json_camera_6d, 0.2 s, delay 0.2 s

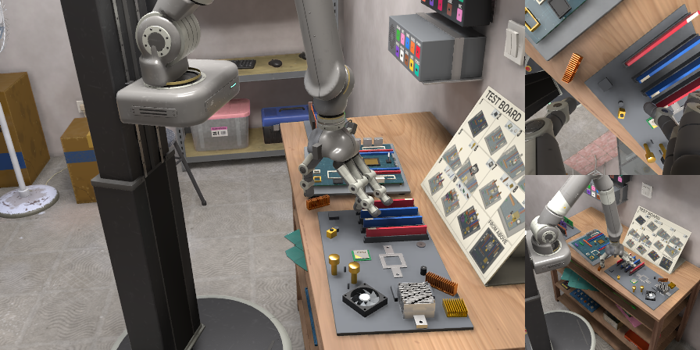R 166 49 1276, 9 89 44, 76 22 -61, 113, tips 0 -72 176, 30 121 160, 0 64 178, -30 125 157. Base. Camera 717, -7 -89 -46
{"arm": {"position": [0.166, 0.049, 1.276], "rotation": [0.644, -0.392, 0.657, 0.760, 0.222, -0.611], "gripper": 0.113, "thumb": [0.000, -0.072, 0.176], "index": [0.030, 0.121, 0.160], "middle": [0.000, 0.064, 0.178], "ring": [-0.030, 0.125, 0.157]}, "base": [0.000, 0.000, 0.000]}

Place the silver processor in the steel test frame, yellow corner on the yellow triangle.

{"arm": {"position": [0.193, 0.089, 1.202], "rotation": [0.271, -0.456, 0.848, 0.956, 0.028, -0.291], "gripper": 0.082, "thumb": [0.000, -0.060, 0.176], "index": [0.030, 0.125, 0.157], "middle": [0.000, 0.043, 0.173], "ring": [-0.030, 0.124, 0.157]}, "base": [0.000, 0.000, 0.000]}
